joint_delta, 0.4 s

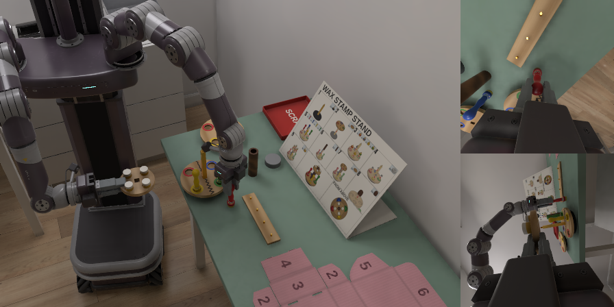R joints -17 86 8 67 -81 -87 109, 449 164 168, -13 99 0, -1 0 -100, 11. L joints 39 58 23 66 0 33 0, 430 485 88, -1 0 -100, 63 -78 0, 23. Torso joints 875. Base. Camera 1444 370 1279, -70 8 -71, 11 99 0

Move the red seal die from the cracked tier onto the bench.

R500501500499500499500489 L501503502499500494499477 B500500500
